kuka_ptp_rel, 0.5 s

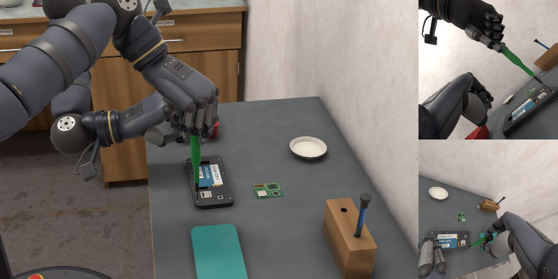R joints 18 35 -52 123 -3 -94 75, 437 -163 1024, 4 -1 -100, 94 -34 4, 3, tips 16 34 124, 16 57 125, 6 45 63, -10 43 56, -22 42 51. L joints 12 -3 -82 62 -85 -90 105, 429 -50 955, 84 25 -49, -51 3 -86, 0, tips 21 -44 80, 18 -48 125, 6 -43 74, -10 -40 67, -22 -39 60. Torso joints 924. Base. Camera 509 -868 1489, -6 83 -56, 100 7 -1

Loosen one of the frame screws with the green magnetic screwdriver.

R: PTP_REL {A1 0.01, A2 -0.02, A3 0.06, A4 0.03, A5 0.03, A6 -0.05, A7 -0.06}
R: GRIP(0.0)
